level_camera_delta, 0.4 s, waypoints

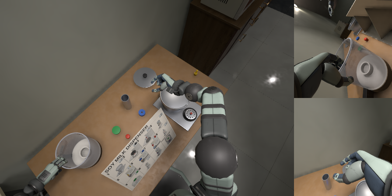R 15 618 336, -76 64 -6, -7 0 100, 18, tips 12 18 105, 13 61 106, 5 36 62, -9 34 55. L -450 830 -3, 5 94 33, -51 31 -80, 37, tips 13 -14 104, 18 -64 105, 3 -64 105, -10 -65 102. Base. Camera 1030, -2 91 41, 100 3 0

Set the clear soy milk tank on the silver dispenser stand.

R500500500500500500499t500500500i500500499m500500500r500500499 L500528500500500500501t500500500i500500500m500500500r500499500 B500500500
